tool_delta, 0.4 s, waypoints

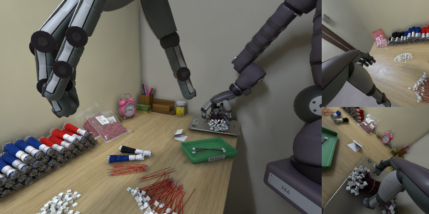R 260 296 734, -6 100 3, -94 -7 33, 81, tips 15 -6 140, 23 89 140, 7 90 141, -9 33 66, -22 32 60. L -29 43 188, 0 100 0, 95 0 30, 114, tips 15 24 137, 21 -109 141, 4 -109 140, -13 -110 136, -28 -111 118. Camera 335, 0 30 95, 100 0 0

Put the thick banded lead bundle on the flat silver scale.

R500501481500500500501t500500500i500500500m500500500r500499503l500500502 L500500500500500500500
